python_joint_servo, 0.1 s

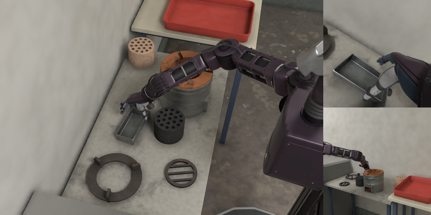R joints 73 37 -104 70 54 -32 61, 623 -178 69, 0 14 -99, 100 -2 0, 81, tips 13 -11 103, 20 89 104, 5 90 105, -8 33 56, -18 32 51. Torso joints 638. Base. Camera 209 699 1243, 21 -62 -76, -94 -35 2
arm.servo_j([1.279, 0.640, -1.817, 1.213, 0.950, -0.561, 1.071])
arm.gripper.move(0.081)
arm.move_thumb(0.013, -0.011, 0.103)
arm.move_index(0.020, 0.089, 0.104)
arm.move_middle(0.005, 0.090, 0.105)
arm.move_ring(-0.008, 0.033, 0.056)
arm.move_little(-0.018, 0.032, 0.051)
torso.move(0.638)
base.move(0.000, 0.000, 0.000)

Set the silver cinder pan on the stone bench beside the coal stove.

arm.servo_j([1.231, 0.614, -1.812, 1.153, 0.930, -0.517, 1.068])
arm.move_thumb(0.013, -0.010, 0.103)
arm.move_little(-0.018, 0.032, 0.050)
